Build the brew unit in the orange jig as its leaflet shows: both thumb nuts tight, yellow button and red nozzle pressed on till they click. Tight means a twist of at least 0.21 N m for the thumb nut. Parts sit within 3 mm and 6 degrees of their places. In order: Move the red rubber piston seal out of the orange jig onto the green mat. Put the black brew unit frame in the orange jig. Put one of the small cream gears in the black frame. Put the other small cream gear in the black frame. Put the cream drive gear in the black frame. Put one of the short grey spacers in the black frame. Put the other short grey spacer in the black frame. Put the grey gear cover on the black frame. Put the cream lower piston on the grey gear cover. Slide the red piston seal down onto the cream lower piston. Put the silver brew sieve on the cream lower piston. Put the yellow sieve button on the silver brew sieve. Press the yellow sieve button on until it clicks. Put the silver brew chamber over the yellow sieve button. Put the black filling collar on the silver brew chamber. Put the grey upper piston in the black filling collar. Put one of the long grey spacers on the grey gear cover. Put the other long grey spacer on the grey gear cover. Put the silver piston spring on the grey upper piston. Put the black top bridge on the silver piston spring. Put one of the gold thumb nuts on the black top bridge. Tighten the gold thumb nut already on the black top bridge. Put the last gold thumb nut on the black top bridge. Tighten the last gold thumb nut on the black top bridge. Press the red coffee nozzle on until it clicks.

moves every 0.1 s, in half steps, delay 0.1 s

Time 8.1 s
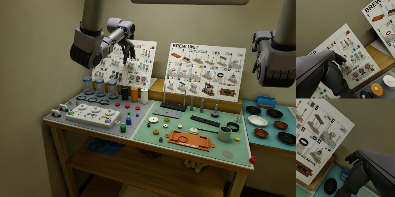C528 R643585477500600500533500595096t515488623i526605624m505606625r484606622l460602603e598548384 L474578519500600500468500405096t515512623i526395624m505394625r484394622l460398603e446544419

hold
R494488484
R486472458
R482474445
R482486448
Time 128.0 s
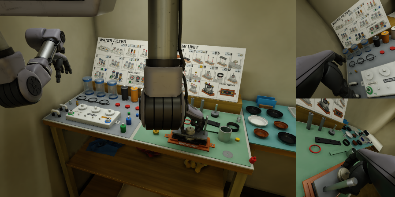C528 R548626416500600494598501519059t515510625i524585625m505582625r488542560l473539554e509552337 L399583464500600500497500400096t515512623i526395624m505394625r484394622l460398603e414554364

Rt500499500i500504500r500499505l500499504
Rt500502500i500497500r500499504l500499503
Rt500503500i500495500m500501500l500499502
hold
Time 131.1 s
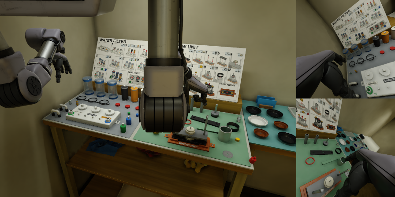C528 R548596416500600494598501519071t515488623i526604625m505544574r489540566l473537559e509551333 L400583464500600500497500400096t515512623i526395624m505394625r484394622l460398603e414554364

R505496517499478499500t500511501i499491501
R506494527499468499500t500512501i499490501
R506494530499466499500t500510498i499490499
R506494530500464497500t500511492i499490494
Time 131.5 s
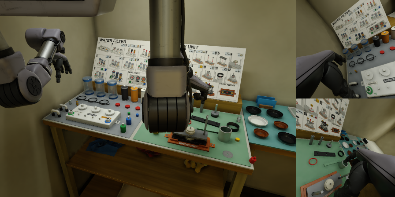C528 R549595420502600493593501536054t515500624i525594626m505544574r489540566l473537559e512551333 L399583464500600500497500400096t515512623i526395624m505394625r484394622l460398603e414554364

R507498529500464497500t500511488i499490490
R507500529499464499500t500504493i499494490
R507502529499464499500t500504493i500497493
R507506529500464497500t500501499i500500501
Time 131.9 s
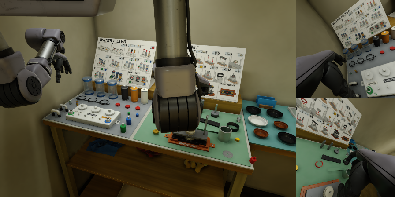C528 R551594426506600493580499560036t515512614i524581615m505544574r489540566l473537559e518551334 L400583464500600500497500400096t515512623i526395624m505394625r484394622l460398603e414554364

R507510529499464499500t501506498i500495500m500500498r500500499l500500499
R507512529499466499500t500501499i500498498m500499500r500500501l500500501
R506516530500466497500t501504499i500495498m500500499r500500499l500500499
R505520528500464497500t500508499i499492498m500500497r500500497l500500498
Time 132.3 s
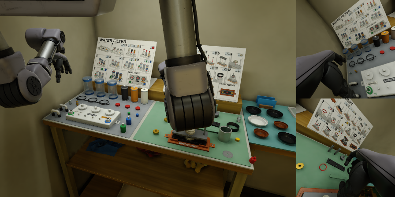C528 R553597433510599494561499579030t516516611i524578613m505543574r489540566l473537559e525550335 L400583464500600500497500400096t515512623i526395624m505394625r484394622l460398603e414554364

R506526527499464499500t500498499i500502499m500500501r500500501l500500501
R507532529501464499500t500498500i501503500m500500501r500500501l500500501
R507538529501464499500t500501499i500499499m500500499r500500499l500501499
R506546527500464497500t500498499i500502498m500500501r500500501l500500501
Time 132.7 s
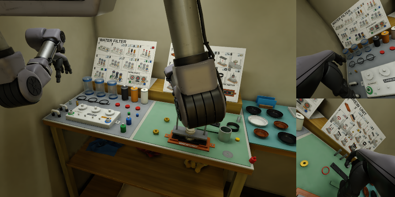C528 R554603439513599497537498593028t516517611i524577613m505543573r489540565l473537559e531550338 L400583464500600500497500400096t515512623i526395624m505394625r484394622l460398603e414554364

R507554529500466497500r500500501l500500501
R507562529501466499500
R507564529501464499500t500498500i500501500
R507562526500464497500
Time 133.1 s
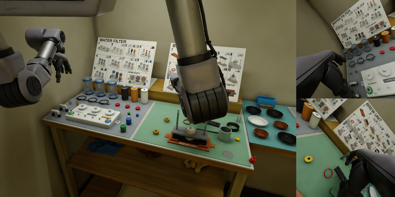C528 R556616446515599500511498599031t516515609i524578611m505543574r489540566l473538560e533551345 L399583464500600500497500400096t515512623i526395624m505394625r484394622l460398603e414554364

R506562527500466497500
R507564526501468499500
R506562521501474499500
R504550513501482499500
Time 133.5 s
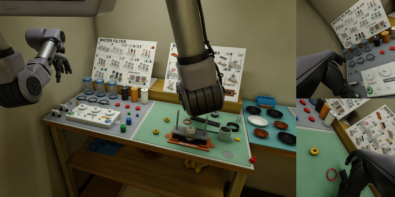C528 R557630452516599504486498599032t516514610i524578611m505543574r489540566l473538560e534552355 L399583464500600500497500400096t515512623i526395624m505394625r484394622l460398603e414554364

R500524506
R500506500500498500500
hold
hold
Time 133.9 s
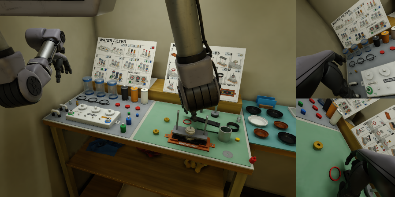C528 R558635453516598506480497598032t516514610i524578611m505543574r489540566l473538560e534552357 L400583464500600500497500400096t515512623i526395624m505394625r484394622l460398603e414554364

R489516497
R479532495
R482538498
R494530500
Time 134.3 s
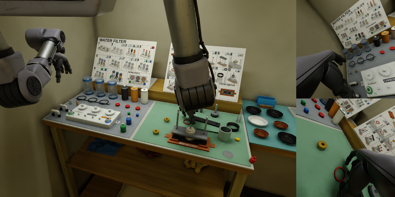C528 R555640452516599506480497598032t516514610i524578611m505543574r489540566l473538560e530553360 L399583464500600500497500400096t515512623i526395624m505394625r484394622l460398603e414554364

R500518500
R500508500
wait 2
Rt500504499i500497499
Rt500506499i500495499
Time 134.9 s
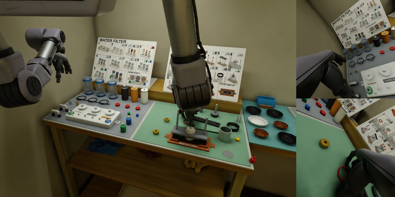C528 R555642452516598506480497598032t516514609i524578610m505543574r489540566l473538560e530553361 L400583464500600500497500400096t515512623i526395624m505394625r484394622l460398603e414554364

hold
Rt500502500i500499500
Rt500502500i500499500m500500498r500500499l500500499
Rm500500497r500500498l500500498
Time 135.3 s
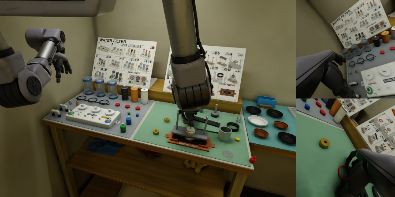C528 R555642453516598506480497598025t516519608i523575609m505543574r489540566l473538559e530553361 L400583464500600500497500400096t515512623i526395624m505394625r484394622l460398603e414554364

Rr500500498l500500498
Rm500500498r500500498l500500498
Rt500501500
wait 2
R500496497
R500488497
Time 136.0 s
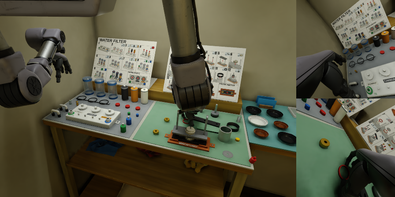C528 R555642453516598506481497598023t515521608i523574609m505543571r489540563l473538557e530553361 L400583464500600500497500400096t515512623i526395624m505394625r484394622l460398603e414554364

R500476500i500499500
R500468500t500501500i500499500
R498450486500502500500
R497436467500504500500i500499500m500500499
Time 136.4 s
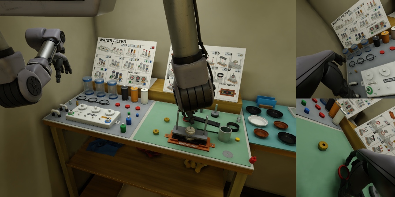C528 R555636452516598506481497598022t516521608i523574609m505543571r489540563l473538557e531553355 L399583464500600500497500400096t515512623i526395624m505394625r484394622l460398603e414554364

R494430449500506500500t500501500
R493434436500508500500i500499500
R490444425500510500500
R488458416500512500500i500499500
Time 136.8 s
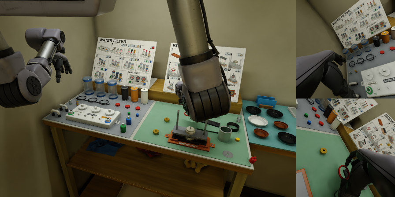C528 R553622440517598505486497599022t516522608i523573609m505543570r489540563l473538557e535548336 L399583464500600500497500400096t515512623i526395624m505394625r484394622l460398603e414554364

R487482409500514500500t500501500
R488506410500512500500
R490526427501510501500m500500501
R492534447500508503500
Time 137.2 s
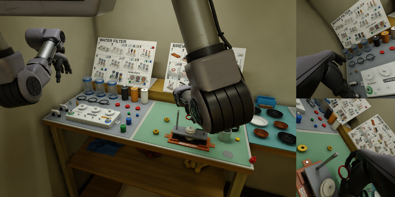C528 R551619421518598504495497600021t516522608i523572609m505543570r489540563l473538557e533541320 L399583464500600500497500400096t515512623i526395624m505394625r484394622l460398603e414554364

R495522474
R499508490m500500501r500500501l500500501
hold
Rm500500501
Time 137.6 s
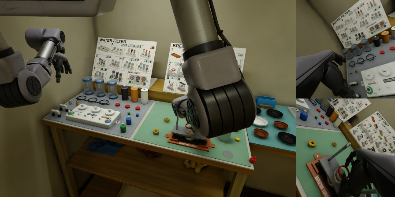C528 R550623416517599503498497600021t516522608i523572609m505543571r489540563l473538557e532540319 L400583464500600500497500400096t515512623i526395624m505394625r484394622l460398603e414554364

Rm500500501r500500501
R501506499l500500501
R503514497501500501500m500500501
R503512497
hold
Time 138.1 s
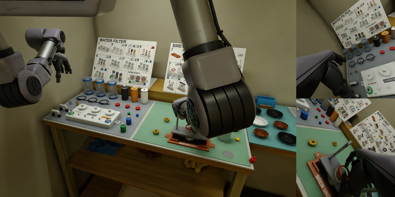C528 R550625415516599503498497600021t516522608i523572609m505543573r489540565l473538558e532541319 L399583464500600500497500400096t515512623i526395624m505394625r484394622l460398603e414554364

R500502500
Ri500500499m500500499
Rt500499500i500501500
hold
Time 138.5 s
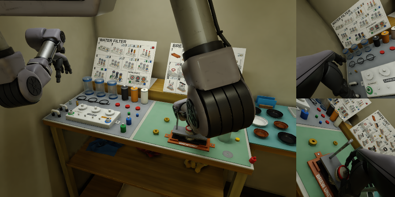C528 R550625415516599504498497600022t515522609i523573609m505543572r489540565l473538559e532541319 L399583464500600500497500400096t515512623i526395624m505394625r484394622l460398603e414554364

Rt500499500i500501500
Rt500497500i500503500
Rt500497500
Rt500496500m500500501r500500501
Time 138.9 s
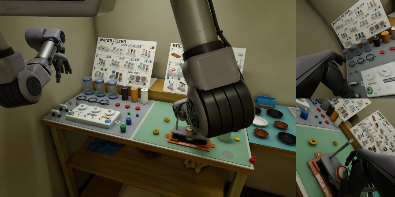C528 R550625415516599504498497600025t515519609i524576609m505543572r489540565l473538559e532541319 L400583464500600500497500400096t515512623i526395624m505394625r484394622l460398603e414554364

Rm500500502l500500501
Rr500500501
hold
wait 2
R500468500
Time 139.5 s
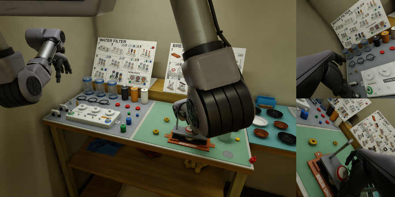C528 R550625415516599504498497600029t515516609i524577609m505543574r489540566l473538559e532541319 L399583464500600500497500400096t515512623i526395624m505394625r484394622l460398603e414554364

R500434500
R503414500
R506406503
R526414511500494500500
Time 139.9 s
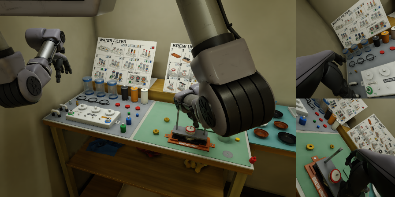C528 R551611415516599504498497600029t515516609i524577609m505543574r489540566l473538559e541533314 L399583464500600500497500400096t515512623i526395624m505394625r484394622l460398603e414554364

R552432520500490500500t500499500i500501500
R575456529500484500500t500498501i500502501
R586478532499482501500
R594490531500480500500i500501501
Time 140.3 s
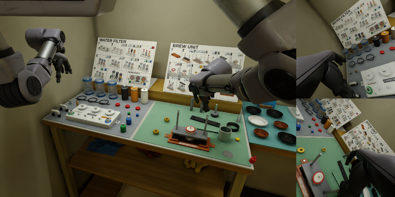C528 R565597421515599505487497599031t515515609i524578610m505543574r489540566l473538559e571514323 L400583464500600500497500400096t515512623i526395624m505394625r484394622l460398603e414554364

R595500527500480500500
R586518508499478499500
R571534489500476497500
R549550468501478499500
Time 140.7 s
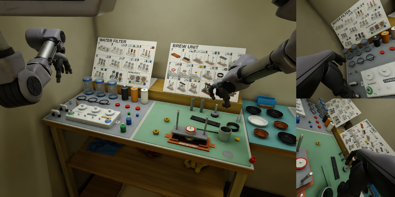C528 R584601423515599507470498595032t515514610i524579611m505543574r489540566l473538559e582504333 L400583464500600500497500400096t515512623i526395624m505394625r484394622l460398603e414554364

R532558455501482499500
R513564447499486499500
R505566444499486499500
R501566442499486499500
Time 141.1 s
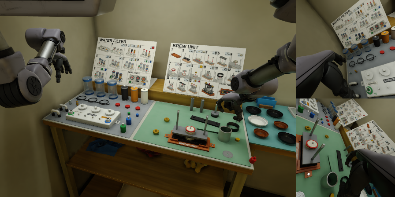C528 R588612414514599509460497592032t515514610i524579611m505543574r489540566l473538559e580507333 L399583464500600500497500400096t515512623i526395624m505394625r484394622l460398603e414554364

R501564442499486499500
R500564441499486501500
R499562449499488501500
R500562459500490500500
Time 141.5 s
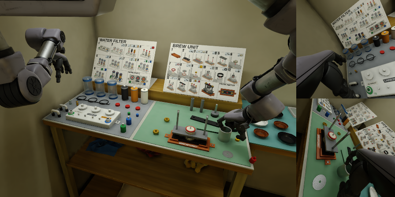C528 R589628400514598511451497587032t515514610i524579611m505543574r489540566l473538559e576515333 L400583464500600500497500400096t515512623i526395624m505394625r484394622l460398603e414554364

R500546473
R500518489499496501500
hold
hold
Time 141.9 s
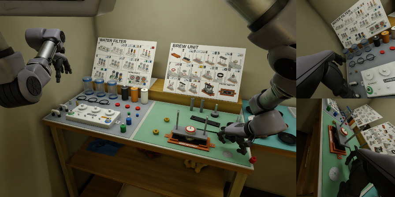C528 R588634397513598511448497585032t515514610i524579611m505543574r489540566l473538559e572520334 L399583464500600500497500400096t515512623i526395624m505394625r484394622l460398603e414554364

R497504500
R490518495
R482532492
R485536492
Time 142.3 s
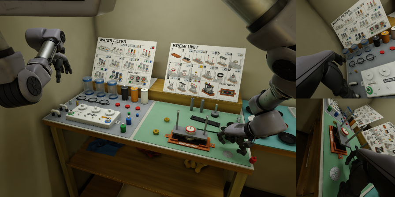C528 R586638396513599511448497585032t515514610i524579611m505543574r489540566l473538559e570524334 L400583464500600500497500400096t515512623i526395624m505394625r484394622l460398603e414554364

R494530497
R501520499
R500510500
hold
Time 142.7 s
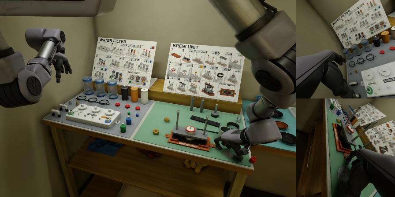C528 R586642396513599511448497585032t515514609i524579610m505543574r489540566l473538559e567527336 L400583464500600500497500400096t515512623i526395624m505394625r484394622l460398603e414554364

Rt500504500i499495500
Rt500506500i499494500
hold
hold
